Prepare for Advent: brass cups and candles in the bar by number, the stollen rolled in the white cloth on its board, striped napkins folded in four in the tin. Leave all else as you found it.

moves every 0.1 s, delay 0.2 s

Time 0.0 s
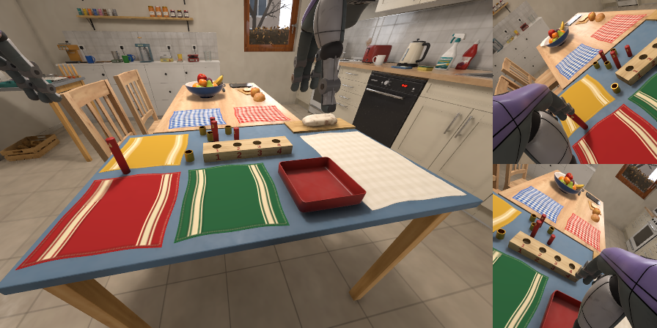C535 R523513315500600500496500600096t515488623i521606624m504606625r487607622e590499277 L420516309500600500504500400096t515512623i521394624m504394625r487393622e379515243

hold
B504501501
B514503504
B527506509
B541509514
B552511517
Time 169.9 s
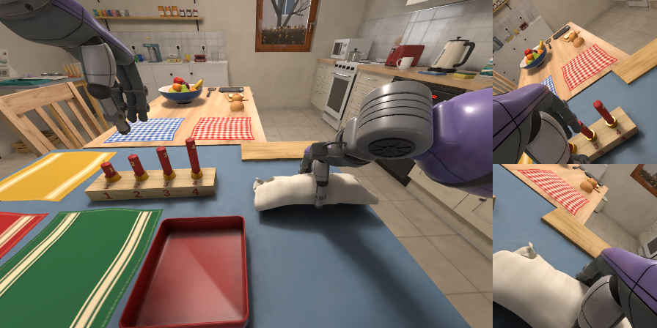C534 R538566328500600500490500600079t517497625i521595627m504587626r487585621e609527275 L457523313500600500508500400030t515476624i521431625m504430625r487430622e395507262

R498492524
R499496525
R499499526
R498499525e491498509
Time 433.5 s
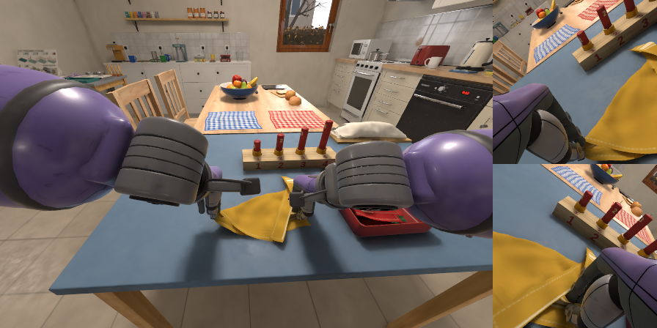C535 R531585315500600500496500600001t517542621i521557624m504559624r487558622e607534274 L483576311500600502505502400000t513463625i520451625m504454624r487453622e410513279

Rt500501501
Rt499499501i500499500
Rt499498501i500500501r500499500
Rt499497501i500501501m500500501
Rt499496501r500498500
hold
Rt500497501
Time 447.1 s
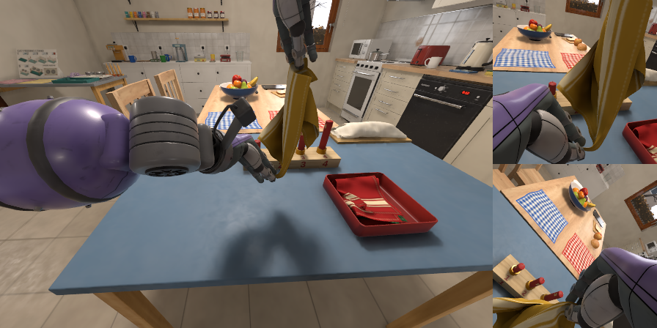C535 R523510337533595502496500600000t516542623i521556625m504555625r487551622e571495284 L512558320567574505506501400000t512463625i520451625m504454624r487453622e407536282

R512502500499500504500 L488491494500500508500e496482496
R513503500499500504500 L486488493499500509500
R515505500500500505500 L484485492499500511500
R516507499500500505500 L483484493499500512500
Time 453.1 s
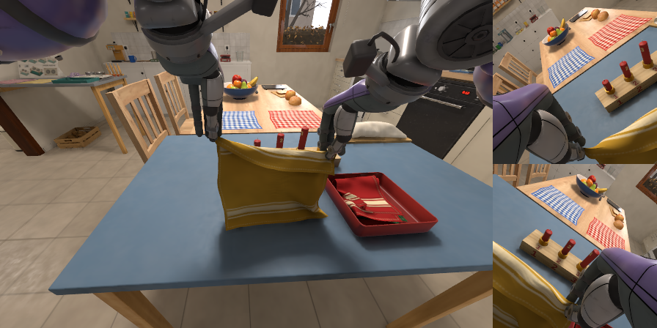C535 R540548323500600500496500600000t516542623i521556625m504555625r487551622e608522270 L486537322500600502505502400000t512463625i520451625m504454624r487453622e415505279

R499514516 L499513515
R500514516 L499512515
R499513516 L499513515
R499513516 L499513515
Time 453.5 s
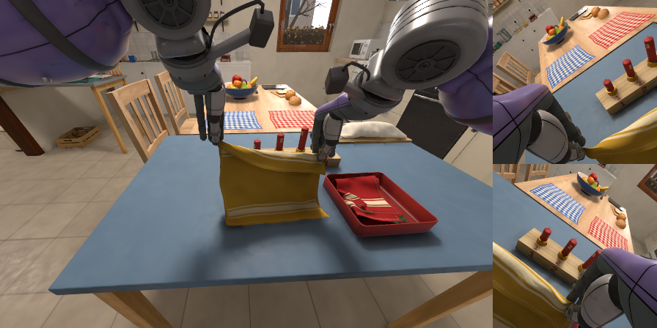C535 R539553330500600500496500600000t516542623i521556625m504555625r487551622e607525272 L486542329500600502505502400000t512463625i520451625m504454624r487453622e416509281

R499513516 L499513515
R499514516 L499513515e502505503
R499514517e496504505 L500513516
R499513516e495501505 L499513515
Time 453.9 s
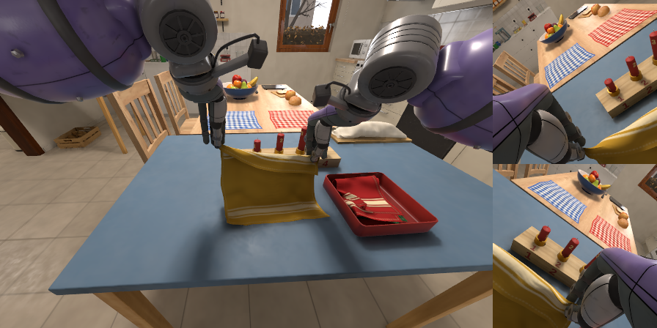C535 R539559336500600500496500600000t516542623i521556625m504555625r487551622e605527275 L486547335500600502505502400000t512463625i520451625m504454624r487453622e416512282

R500512515 L499512514
R500512514 L499511513
R499510512 L500509511
R499508510 L500508509
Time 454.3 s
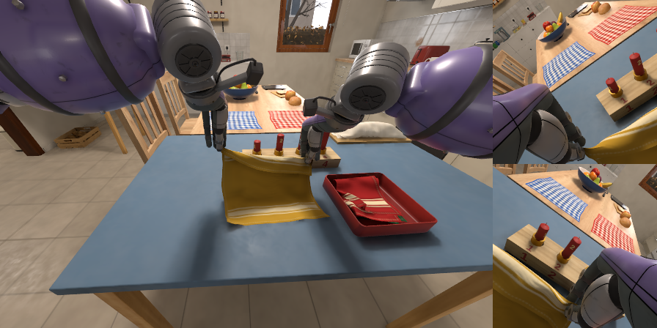C535 R539564343500600500496500600000t516542623i521556625m504555625r487551622e603529277 L485553341500600502505502400000t512463625i520451625m504454624r487453622e418515284

R499506506 L500506506
R500504505 L500504504
L500502502
hold
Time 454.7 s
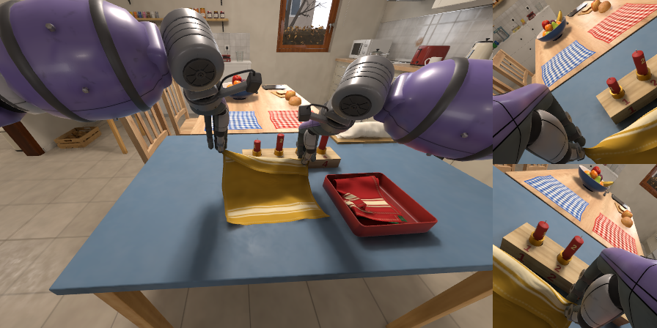C535 R538567346500600500496500600000t516542623i521556625m504555625r487551622e602530278 L485555344500600502505502400000t512463625i520451625m504454624r487453622e418516285

hold
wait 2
R501500498499500500500 L500499498499500500500
R501500497497500500500 L500499494498500500500
R501499495496500500500 L501500490497500500500
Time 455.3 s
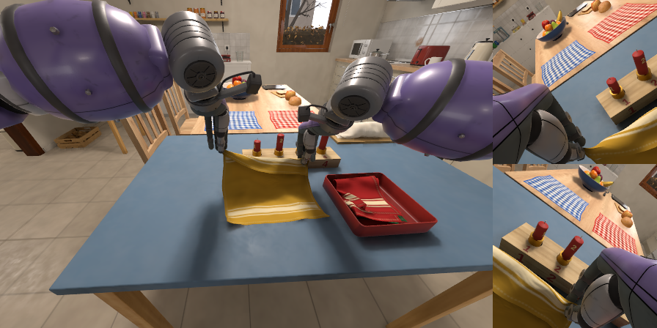C535 R539567346500600499496501600000t516542623i521556625m504555625r487551622e602530278 L485555344500600501505501400000t512463625i520451625m504454624r487453622e418516285

R501499493494500499500 L501500487496500500500
R501500490493500499500 L502501484495500500500
R501500489492500500500 L502501482495500500500
R501501488493500500500 L502503481495500500500
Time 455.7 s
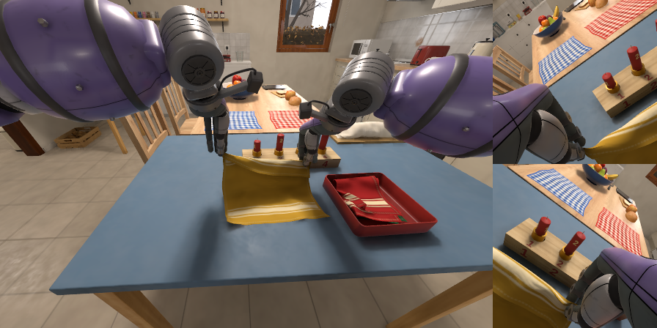C535 R539567343500600492496508600000t516542623i521556625m504555625r487551622e601529279 L486555339500600496505496400000t512463625i520451625m504454624r487453622e418516285

R502502488493500500500 L502504481495500500500
R501503488493500499500 L502506481496500500500
R502503489493500499500 L502508481497500500500e497499498
R501504489493500500500 L502510481497500500500e497499498
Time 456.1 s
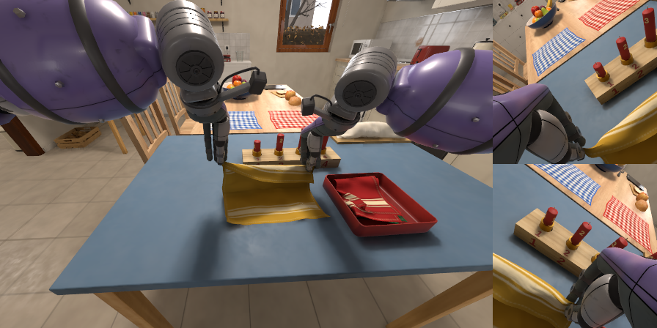C535 R540568337500598482496518598000t516542623i521556625m504555625r487551622e601529278 L486557331500600490505490401000t512463625i520451625m504454624r487453622e417516284

R501505489494500500500 L502510482
R501506489494500500500 L502511483498500500500
R501506489495500499500 L502512484
R502506489495500499500 L502514485498500500500
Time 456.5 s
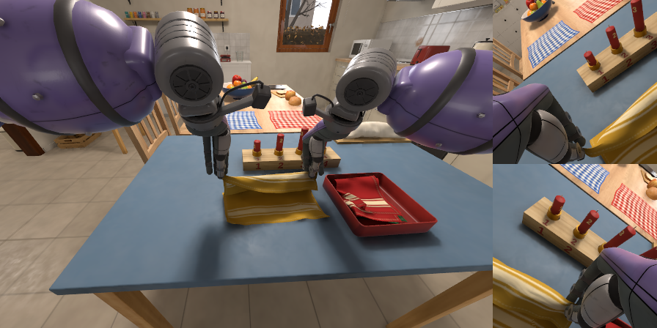C535 R540569332501596473496527596000t516542623i521556625m504555625r487551622e602529278 L487561323500599487505487401000t512463625i520451625m504454624r487453622e415517284

R501507490495500500500 L502515486
R501507490495500500500 L501515488
R501507491496500500500 L501514489
R501506493497500500500 L501512491
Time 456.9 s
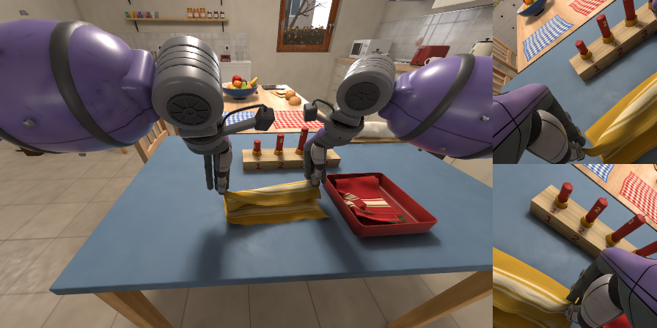C535 R541572328501594467496533594000t516542623i521556625m504555625r487551622e602530278 L488567317500599486505486401000t512463625i520451625m504454624r487453622e414519284

R500505495497500500500 L501510492
R500504496 L501507494
R500503497498500500500 L500505496
hold
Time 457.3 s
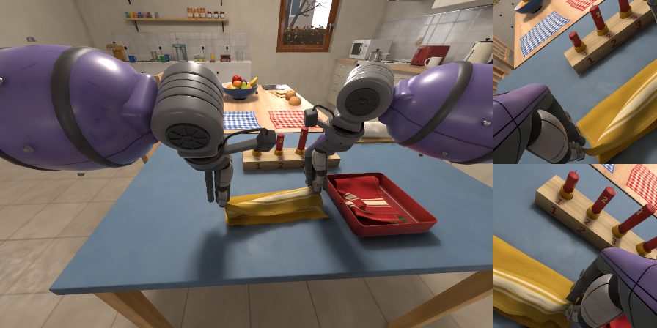C535 R541574325501593463496537593000t516542623i521556625m504555625r487551622e603531277 L488571314500599486505486401000t512463625i520451625m504454624r487453622e414521284

hold
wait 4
R500498502501500500500 L500498502501500500500
R500497504502500500500 L500495504
R499495506504500500500 L499491507e501493499
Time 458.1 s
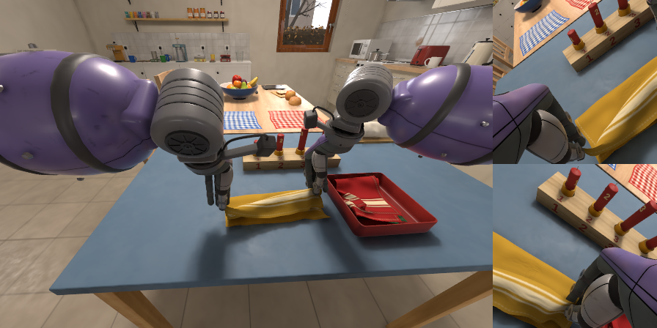C535 R541575325501593462496538592000t516542623i521556625m504555625r487551622e603531277 L488572313500599486505486401000t512463625i520451625m504454624r487453622e414522284

R499494507505500500500e501496499 L499488508501500500500e500490499
R499492509505500500500 L499485511
R499490511506500500500 L499482513502500500500
R499491513507500500500 L498483515502500500500
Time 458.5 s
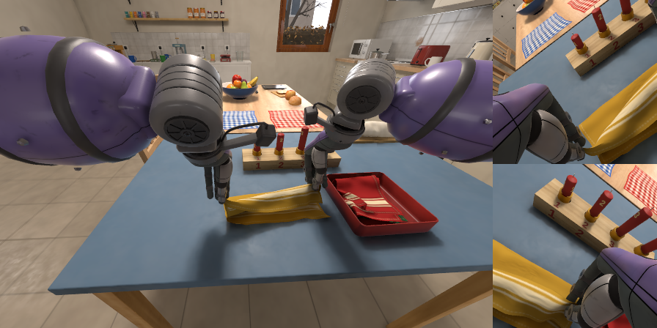C535 R541572327501595467496533594000t516542623i521556625m504555625r487551622e603529277 L488567316500599487505487401000t512463625i520451625m504454624r487453622e414518283

R499492514507500501500 L498484516502500500500
R499493514507500501500 L498487517502500500500
R498495514508500501500 L498488519503500500500
R498496514508500500500 L498490520503500500500
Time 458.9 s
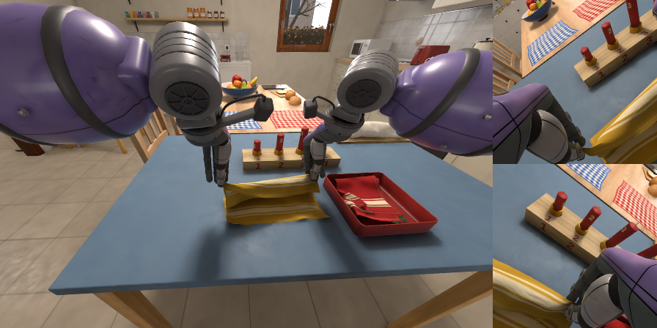C535 R540569333501597476496524597000t516542623i521556625m504555625r487551622e602529278 L487561323500599490505489401000t512463625i520451625m504454624r487453622e415516283

R498498514508500500500 L498491521503500500500
R498500515508500500500 L498494521503500500500
R499502515508500501500 L497497522504500500500
R498504514509500501500 L497501522504500500500e504500502
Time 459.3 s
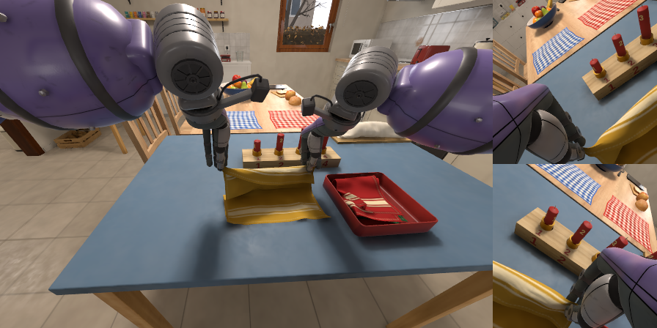C535 R539567340500599487496513599000t516542623i521556625m504555625r487551622e601529278 L487557331500600493505493400000t512463625i520451625m504454624r487453622e417516284

R499506513509500501500 L498504522504500500500
R499509512506500500500 L498506520504500500500
R499509510 L498509516
R499509508 L499510513
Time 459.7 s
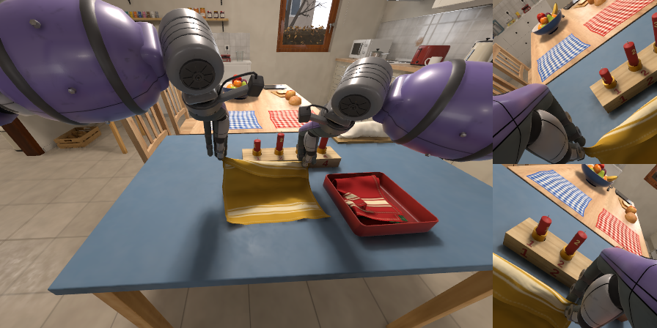C535 R539569346499600499496501600000t516542623i521556625m504555625r487551622e602531279 L486557340500600498505498400000t512463625i520451625m504454624r487453622e418517285

R499508506 L499510511
R500506504 L500507507
R500504503 L499505504501500500500
hold
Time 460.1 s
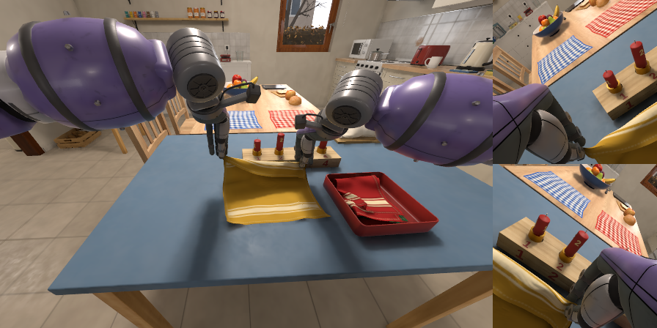C535 R538570346500600499495501600000t516542623i521556625m504555625r487551622e600530277 L485558343500600500505500400000t512463625i520451625m504454624r487453622e419517283

L500501501
hold
R500500500 L500500500
hold
hold
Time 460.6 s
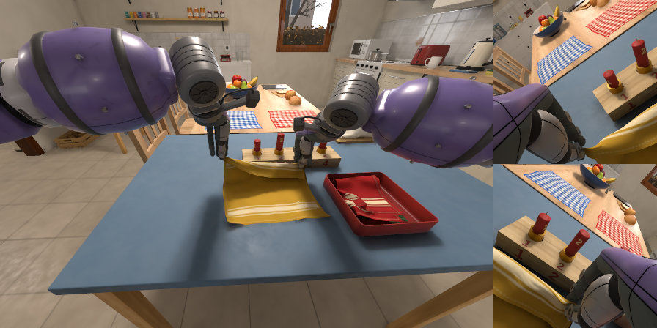C535 R538573349500600500496500600000t516542623i521556625m504555625r487551622e600533280 L485562346500600501505501400000t512463625i520451625m504454624r487453622e419520286

hold
hold
L500500499
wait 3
R500501498499500500500 L500501498499500500500
R500501496498500500500 L500502495
R501501494496500500500 L501503491498500500500
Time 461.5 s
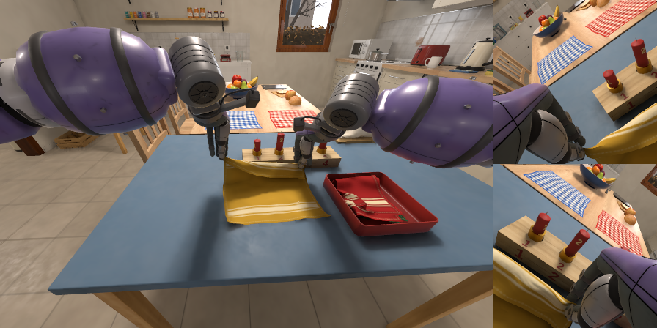C535 R538573349500600499496501600000t516542623i521556625m504555625r487551622e600533280 L485562346500600500505500400000t512463625i520451625m504454624r487453622e418520286

R501501492495500500500 L501503488497500500500
R502502490494500499500 L502505484497500500500
R502503488493500499500 L502506482496500500500
R502503487491500500500e500495499 L502507481496500500500e496498499
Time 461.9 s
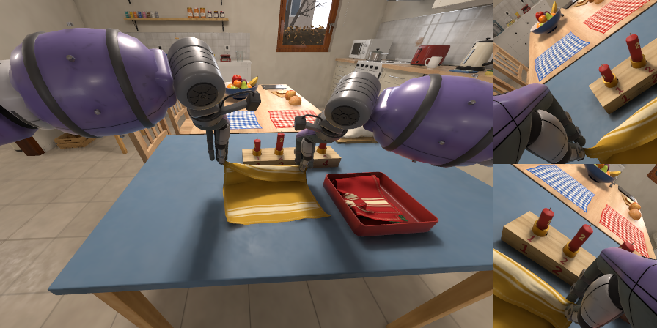C535 R539574346500600493496507600000t516542623i521556625m504555625r487551622e601533280 L485563341500600497505497400000t512463625i520451625m504454624r487453622e417520286

R502503487491500500500 L503507481496500500500
R502503488492500499500 L503507481497500500500
R501503487492500499500 L502508482497500500500
R501502487493500500500 L502509482497500500500
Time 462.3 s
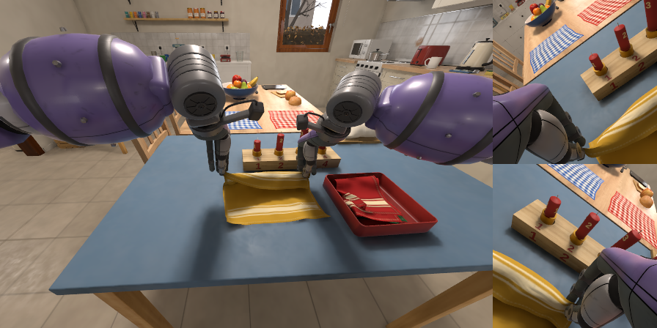C535 R540576340501598481496519598000t516542623i521556625m504555625r487551622e601532279 L487566333500600492505492400000t512463625i520451625m504454624r487453622e416521285

R502502487494500500500 L503510482497500500500
R503502488494500500500 L503509483497500500500
R502502489494500499500 L502508485
R501501490495500500500 L502507487498500500500
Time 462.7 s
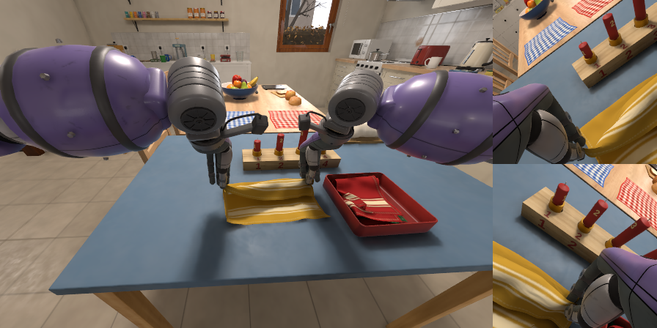C535 R540576334501596472496528596000t516542623i521556625m504555625r487551622e601532279 L487570326500599488505488401000t512463625i520451625m504454624r487453622e415522285

R501501492496500500500 L502506490
R502501494497500500500 L502504492
R501501496 L501503494499501500500e498499499
R500500498499500500500 L500502497e500496499
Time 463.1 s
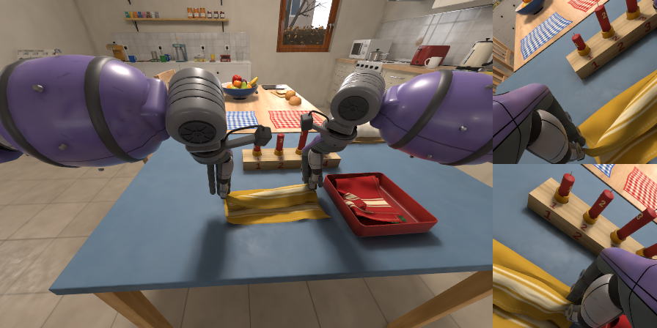C535 R541577331501594467496533594000t516542623i521556625m504555625r487551622e602532279 L488572321500599487505487401000t512463625i520451625m504454624r487453622e415523285

Le499497499
hold
hold
hold
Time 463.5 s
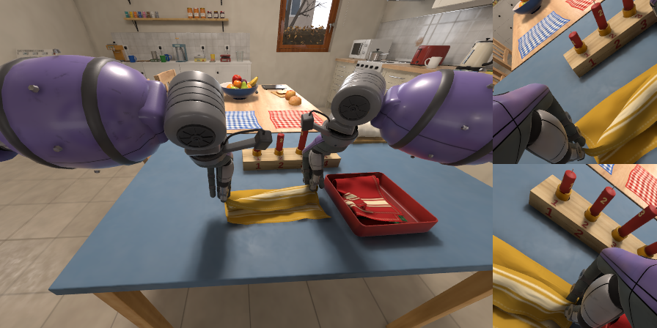C535 R541577330501594466496534594000t516542623i521556625m504555625r487551622e602532278 L488573320500599486504486401000t512463625i520451625m504454624r487453622e415522285

hold
R500501500498500500500 L500501499
R500501499495500500500 L501502497499499500500
R501502498492500499500 L501504495
R501502497489500499500 L501505494498500500500
R500503497487500499500 L501506493
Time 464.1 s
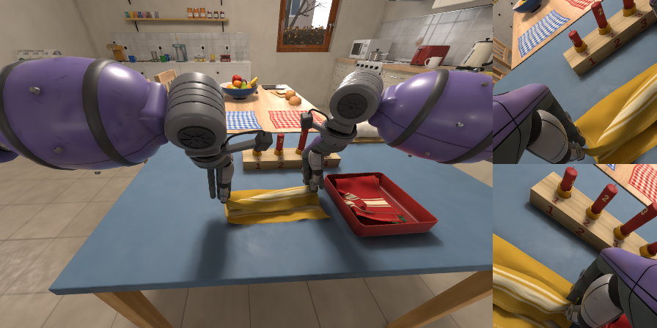C535 R541577330501592460496540592000t516542623i521556625m504555625r487551622e601532280 L488574319501599485505485401000t512463625i520451625m504454624r487453622e415522285

R500503496485500499500 L501507492498500500500
R500504496485500499500 L501508491497500500500
R501504496485500499500 L501507492
R501503497488500499500 L501506493498500500500
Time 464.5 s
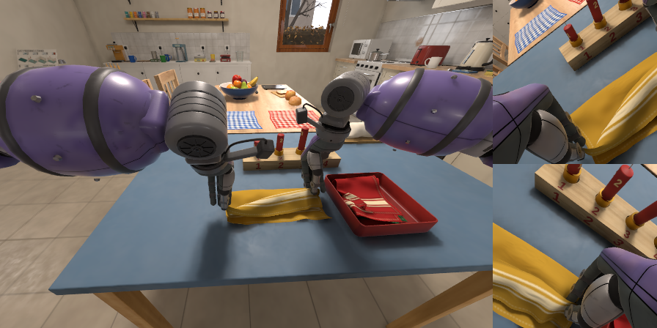C535 R541578327502582442497558582000t516542623i521556625m504555625r487551622e596532284 L489576316501598482505482402000t512463625i520451625m504454624r487453622e415524285

R500502497490500500500 L501504494498500500500
R500501498493500500500 L501503495
R500501499495500500500 L501502497
hold
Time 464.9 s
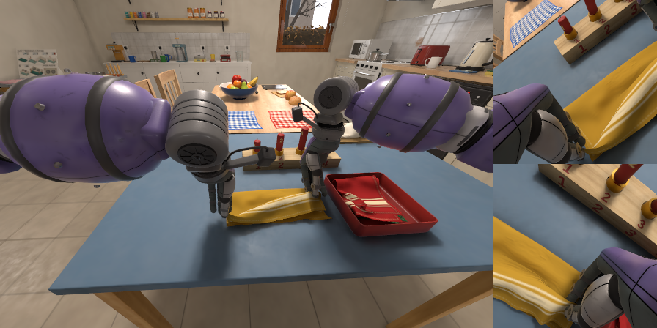C535 R541578326503572431497569572000t516542623i521556625m504555625r487551622e592533286 L489578313501598480505480402000t512463625i520451625m504454624r487453622e415525285

R500501500
hold
hold
hold
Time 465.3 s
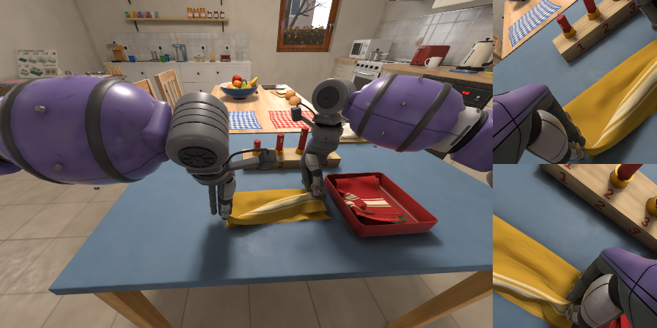C535 R542579326503571429497571571000t516542623i521556625m504555625r487551622e591533287 L489579313501598480505480402000t512463625i520451625m504454624r487453622e415525285

R500501497 L500503498
R500503493 L500506497502500500500
R500504493505500500500 L500508496503500500500
R501504495511500500500e516497488 L500508496505500500500
R501503497516500501500 L500508496506500500500
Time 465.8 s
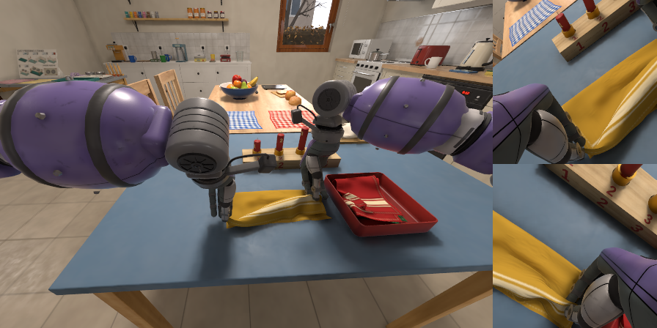C535 R541580324503572431497569572000t516542623i521556625m504555625r487551622e593534285 L489581312501598482505482402000t512463625i520451625m504454624r487453622e415526285

R501503499519500501500 L501507497507500500500
R500503501520500501500 L500505498506500500500
R500502501518500501500 L500502499505500500500
R500500501512500501500
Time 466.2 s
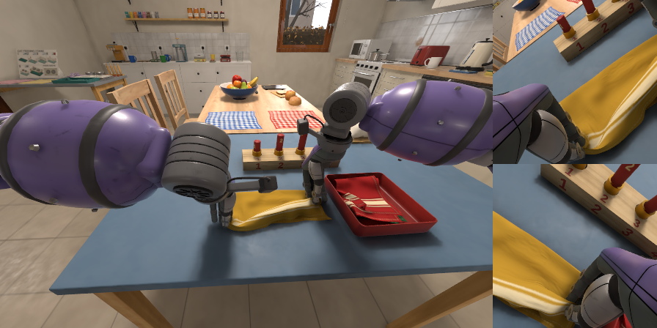C535 R542582324502587451496549587000t516542623i521556625m504555625r487551622e601534279 L489584311501600490505490401000t512463625i520451625m504454624r487453622e414527286

hold
hold
hold
hold
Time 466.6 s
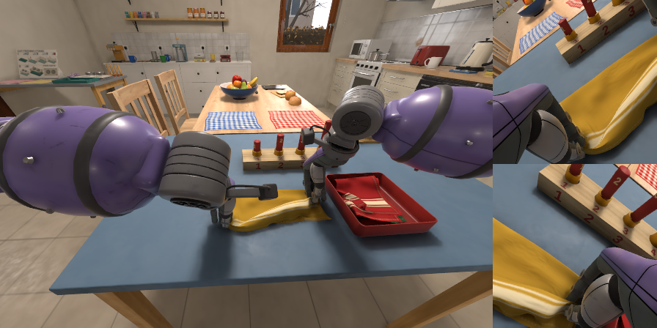C535 R542582325502592461496539592000t516542623i521556625m504555625r487551622e604534277 L489584311501600493505493400000t512463625i520451625m504454624r487453622e414528285

hold
R500500499503500500500t501508497i500494498m500497499r500502500 Lt504484495i500508497m500499500r500498500
R499500499506500500500t500499500i500500499m500503500r500508500 Lt503494497i501495501m500492501r500492500
R500499498508500501500t500489501i500508500m500509500r500509500 Lt503506499i501487501m499484501r499483500
R500499499509500501500t499485501i500510500m500511500r500513500 Lt502511500i500487500m499483501r500486500
R501499499510500501500i500509501r500509500 L500500500501500501500t501513501i500485499m500487501r501492499
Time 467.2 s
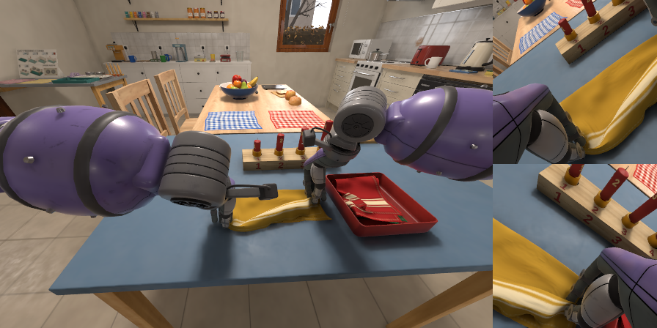C535 R542582325501594466496534594001t516541623i521557624m504557625r487555622e605534275 L489584311501600493505493400000t513461624i521449626m504450625r487449622e414528285

R500498498510500500500r500507500 L500499500503500501500t500507500i500491499m501493500r501493500
R500495498511500500500 L500497499504500500500
R499493498512500501500 L499495499504500500500
R500490496513500501500 L499491499506500500500
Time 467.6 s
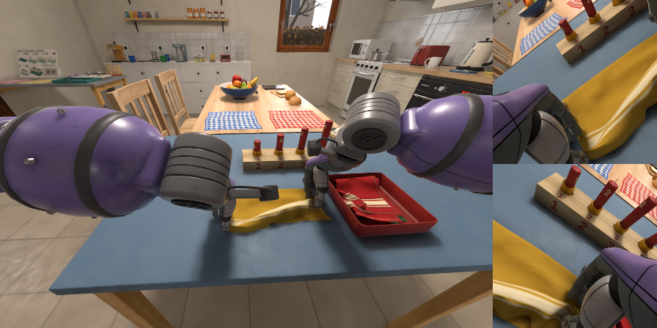C535 R542582324501598479496521598025t515527624i521567625m504567625r487566622e608535272 L489583311500600495505495400024t515473624i521434625m504434625r488435621e415527286

R500487494513500501500 L499487499507500500500
R500485493514500501500 L500485498507500501500e501488499
R500486493514500501500 L501485499507500501500
R501492495509500500500 L502490499
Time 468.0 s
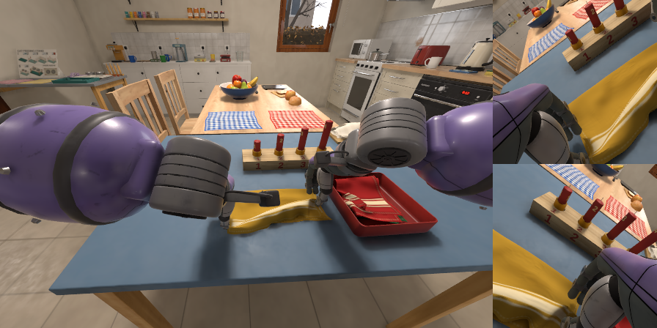C535 R541577323500600498496502600025t515527624i521567625m504567625r487567622e612535267 L489579311500600504505504400025t515473624i521433625m504433625r488433622e414525285

L501496500
R500500500
hold
hold
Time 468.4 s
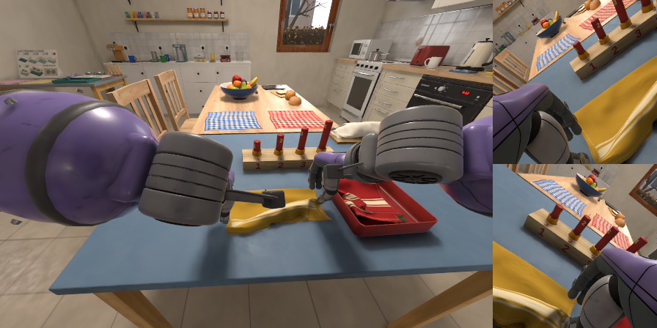C535 R542574322499600509496491600025t515527624i521567625m504567625r487567622e613535265 L489576311499600509505509401025t515473624i521433625m504433625r488433622e415523285

hold
hold
hold
L501500500
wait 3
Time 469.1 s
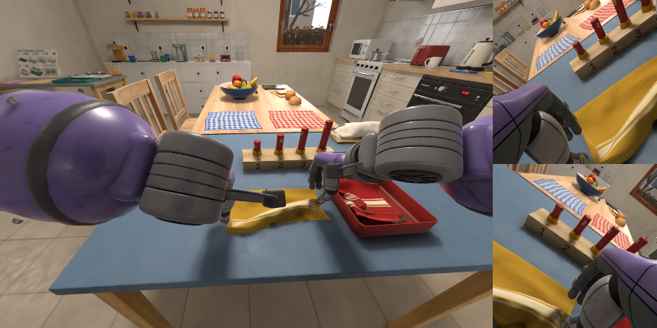C535 R542574322500600509496491600025t515527624i521567625m504567625r487567622e613535265 L490576311499600509505509400025t515473624i521433625m504433625r488433622e415523285

R498500492499500500500t500505500i500495500m500495500r500494500 L496496500
R495501485498500500500t500510500i500490500m500490500e500496500 L492491500
R492503485t501503500i500498500m500499500e499496502 L487485500
R490506489i500499500m500499500r500497500 L483480500
R489508493t500503500i500497500m500497500r500496500 L477477499
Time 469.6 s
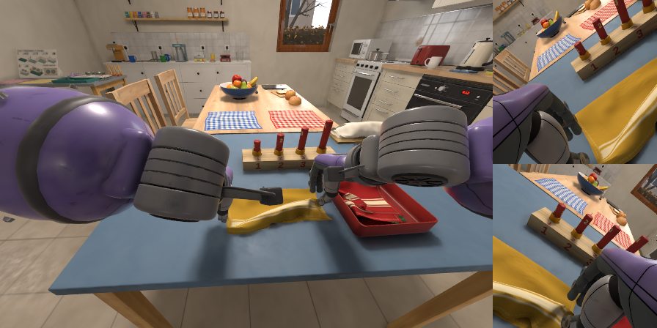C535 R540574318499600507496493600013t515533624i521560626m504560625r487562622e613534265 L487573311499600509505509400025t515473624i521433625m504433625r488433622e412521283

R490510495t500503500 L471475499
R492510497501500500500t500504500m500496500 L466477498e468492471
R495511500502500500500i500498500m500499500 L464480497
R498511502503500500500t500507498i500495498m500498499 L463484497
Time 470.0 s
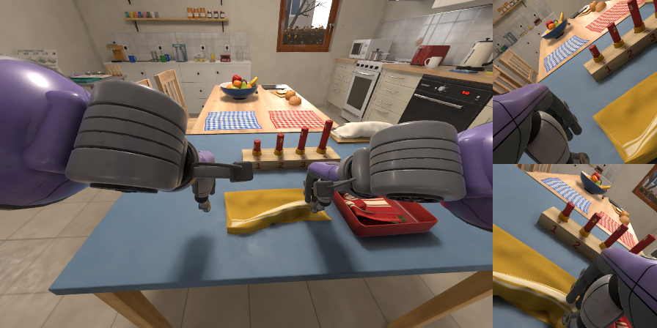C535 R536578316500600507496493600008t515535624i521558626m504558625r487558622e611535268 L477564311500600509505509401025t515473624i521433625m504433625r488433622e401518274

R499511503504500501500t500499500i500499500m500499500r500498500 L462486497
R499509504505500501500t500504499i500497499m500498499r500493500 L464488497
R499509504505500500500t501507498i500496499m500497499 L466489497
R500507505504500500500t500498500i500501500m500501500r500500499 L471491497500500500500
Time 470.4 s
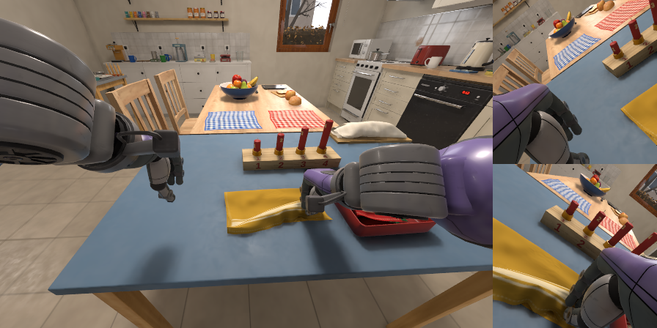C535 R535582317499599512496488599003t515538623i521555625m504556625r487557622e611538268 L462557309499600509505509401025t515473624i521433625m504433625r488433622e389519260

R500505504503500500500t499497502i500504501r500505499 L477493498
R501503503t499496502m500502501r500505500 L483494499
R500502502i500501500r500501500 L488496499
R500502501t500505498i500496499m500498499r500494500
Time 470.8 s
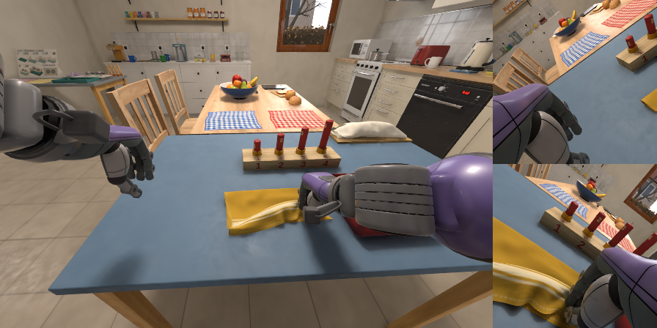C535 R535584319499599517496483598004t515537624i521556625m504557625r487556621e611539268 L451554308500600509505509401025t515473624i521433625m504433625r488433622e383522251

Rt501507497i500494498m500497499 L498499500
Rt501504498i500496499
Rt500501500i500499500m500499500
hold
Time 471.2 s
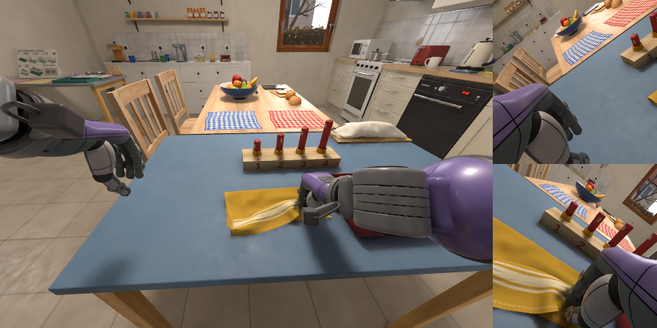C535 R535585319499599517496483598000t515542622i521553624m504555624r487551621e611540268 L449553308499600509505509400025t515473624i521433625m504433625r488433622e382523249

Ri500503500m500503500r501503500
Ri499503500
Ri499503500m501503500
Ri499504501m501503500r501503500
Ri500504501m500503500r501503500
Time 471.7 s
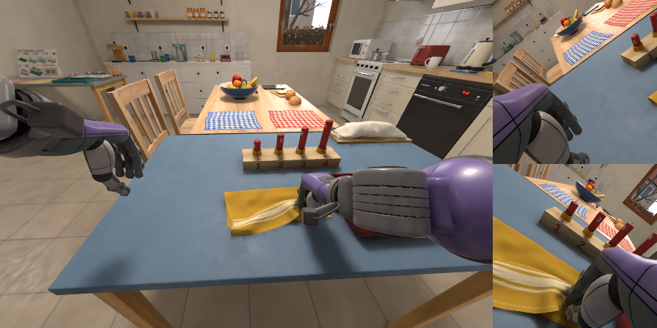C535 R535585319499599517496483598000t515542623i520556624m504557624r488553621e611540268 L449553308499600509505509401025t515473624i521433625m504433625r488433622e382523249

Ri500504501m500503500r501503500
Ri500504500m500504500r500504500
Rm500504500r500504501
Ri500504501m500504501r500505501
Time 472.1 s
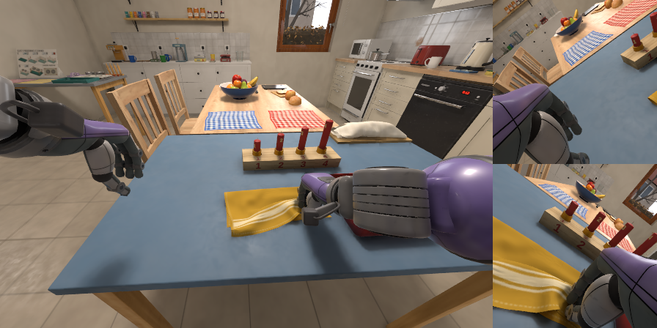C535 R535585319499599517496483598003t515542623i520560626m505560624r489556621e611540268 L449553308499600509505509401025t515473624i521433625m504433625r488433622e382523249

Ri500505501m500505501r500505501
Ri500505501m500505501r500504501
Ri500504500m500505501r500504501
Ri500504500m500505500r500504500
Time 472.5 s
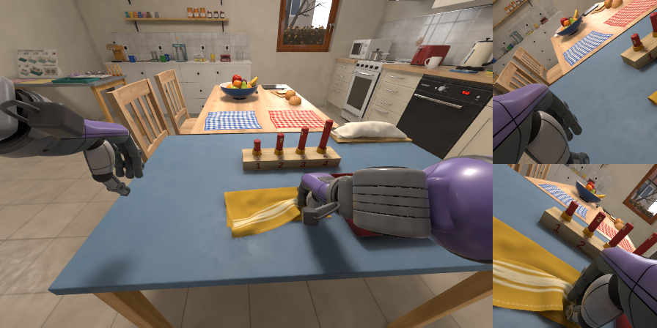C535 R535585319499599517496483598008t515542623i520565626m505566625r489563622e611540268 L449553308499600509505509401025t515473624i521433625m504433625r488433622e382523249

Ri500504500m500505500r500504500
Ri500505500m500505500r500504500
Ri500505501m500505501r499505500
Ri500506501m500505501r499505500
